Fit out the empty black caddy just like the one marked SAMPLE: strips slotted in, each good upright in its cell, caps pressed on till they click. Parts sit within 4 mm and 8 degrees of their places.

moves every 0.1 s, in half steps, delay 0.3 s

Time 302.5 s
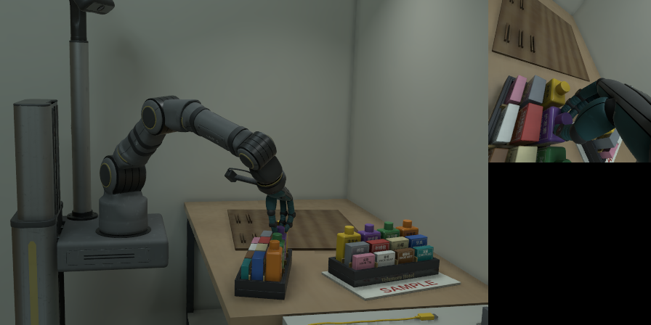C508 R522585575501600500562499578019t513523605i518554605m504555606e453525607

Ri500503500
hold
hold
hold
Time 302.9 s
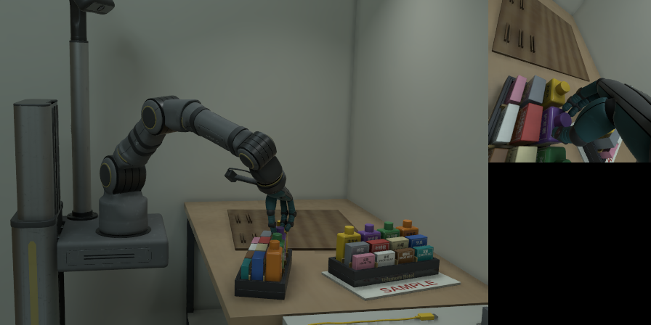C508 R522585575501600500562499578031t512518605i518561605m504561606e453525607

R500492500
R500476500
R501460504502504500500
R502450512506512497500
R503452520510522497500
R504464526513532494500
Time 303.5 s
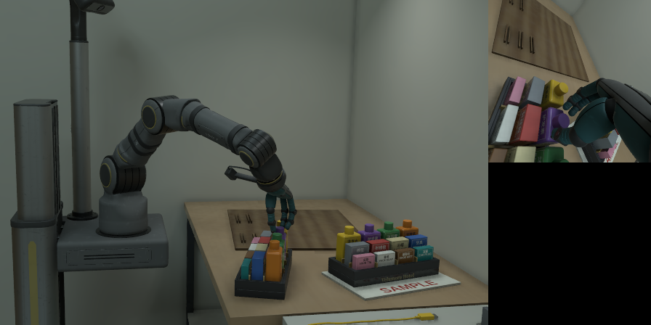C508 R522582575501600500563499578031t512518605i518561605m504561606e453525607

R506478529515538494500
R505488532517542491500
R505496534517542491500
R505500534515542490500
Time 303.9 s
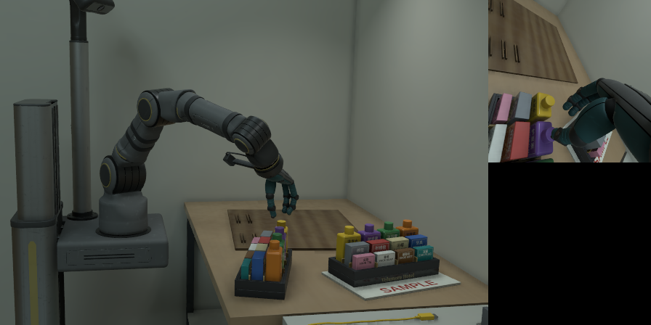C508 R523575579504600507574492567031t512518605i518561605m504561606e449519611

R505510532513540490500
R504520530512536488500
R503522524509528491500
R502516514505516495500
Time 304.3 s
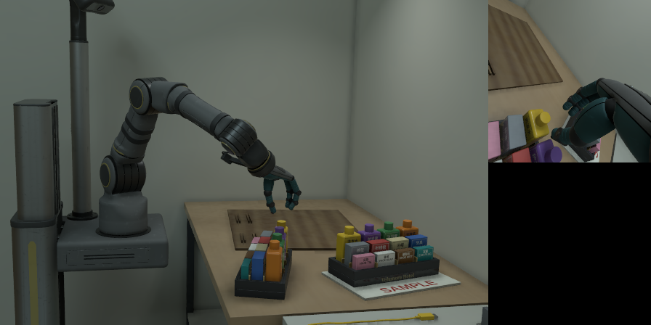C508 R524575585512598514587483545031t512518605i518561605m504561606e443513617

hold
hold
R502500500500500500500
hold
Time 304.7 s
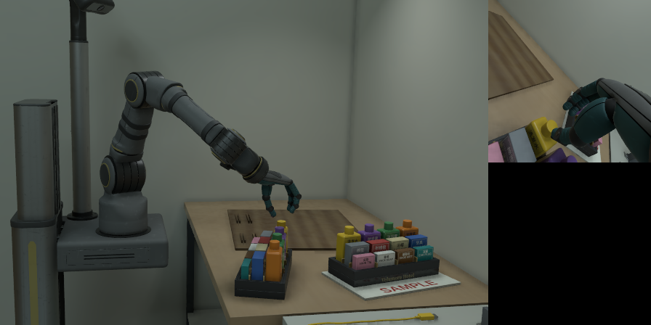C508 R525578588518597516592478533031t512518605i518561605m504561606e440511620

Rt504502500i500503500m500501500
Rt525514498i501519499m500510502
Rt541531487i503538493m499535500
Rt539546473i504546484m500552491
Rt517552463i503536481m500549483
Rt494543468i502520486m500533481
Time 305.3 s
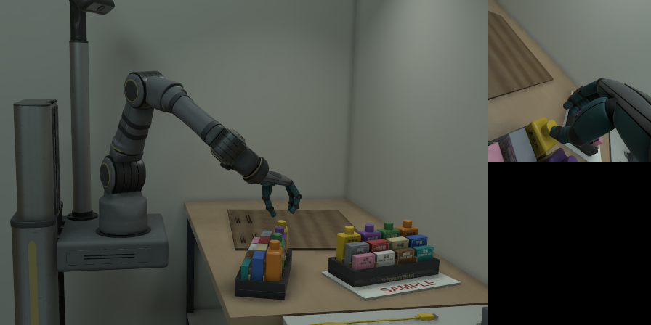C508 R525578588518597516592477533032t520521605i518567606m504564606e440511620

Rt487526480i501509492m500516487
Rt495509492i499500500m500505495
Rt497496503i495482514m500484511
Rt495482510i492454522m500444516
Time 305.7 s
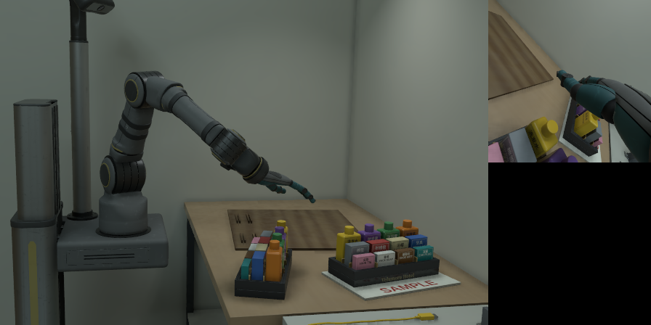C508 R525578588518597516592477533029t558576570i522614588m503621593e440511620

Rt485471511i494435516m501418490
Rt476463503i498444505m502433465
Rt476468497i500466497m502467460
Rt483479496i501485497
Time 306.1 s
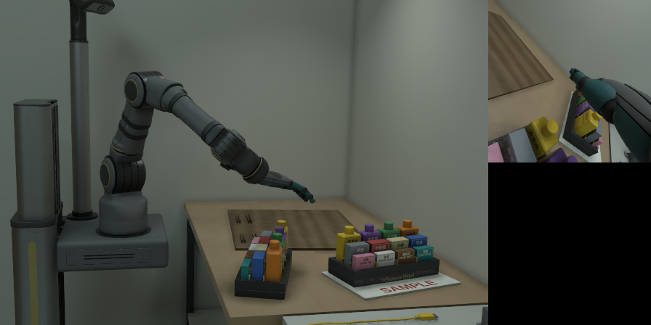C508 R525578588518597516592477533000t546575571i515587605m503588605e440511620

Rt492491496i500495499m500498492
Rt497497498i500497499m500499497
R500506500t499499499i500499500
R500518500t499499499i500499500
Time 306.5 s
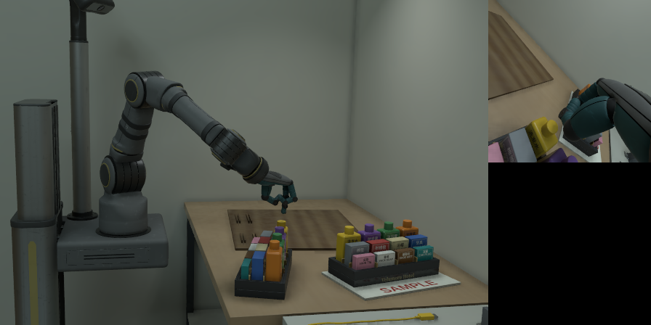C508 R525578588518597516592477533000t521540570i514542605m505537564e440511620

R500528500t498498499i500499500
R502532500i500499500
R502530500
R502528502
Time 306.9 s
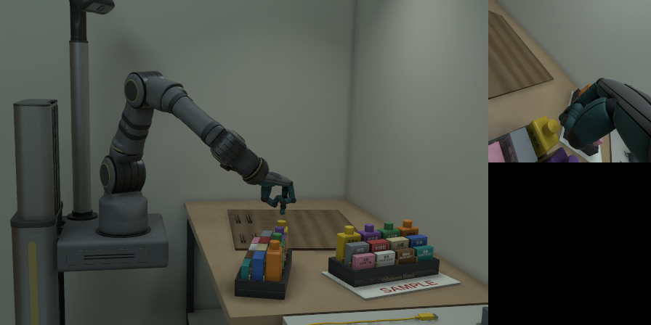C508 R525579588518597516592477533000t519538568i514541605m505537562e441511619

R500530500
R500536500
R500536500i500501500
R502536500i500501501
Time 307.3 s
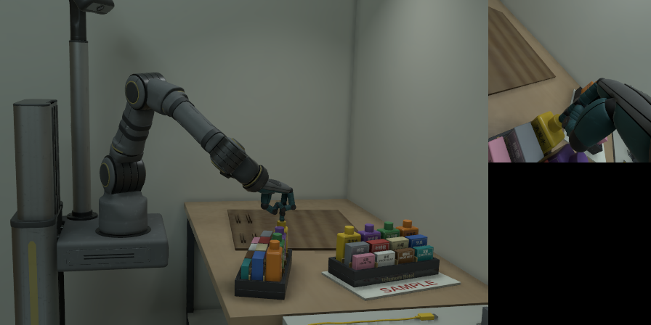C508 R525583588519597516591477533000t518537568i514540605m505537562e442512618

R502528500
R502516500
R502502500
R502488502i500499500
